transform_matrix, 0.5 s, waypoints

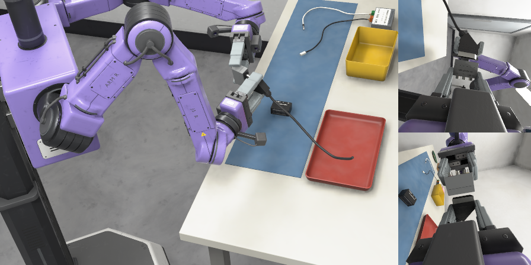R 532 -200 195, 81 56 17, -15 -8 99, 46. L 508 -127 198, -52 -84 -16, -16 -9 98, 51. Camera 89 -1322 1168, 18 71 -68, 94 -33 -10
right matrix: -0.567 -0.152 0.809 0.532 0.823 -0.081 0.562 -0.200 -0.020 0.985 0.171 0.195; gripper: 0.046
left matrix: 0.841 -0.156 -0.517 0.508 -0.533 -0.086 -0.841 -0.127 0.086 0.984 -0.156 0.198; gripper: 0.051

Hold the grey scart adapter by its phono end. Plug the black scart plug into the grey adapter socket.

right matrix: -0.569 -0.154 0.808 0.531 0.822 -0.082 0.563 -0.198 -0.020 0.985 0.173 0.195; gripper: 0.036
left matrix: 0.842 -0.156 -0.517 0.508 -0.533 -0.085 -0.842 -0.128 0.087 0.984 -0.155 0.198; gripper: 0.041
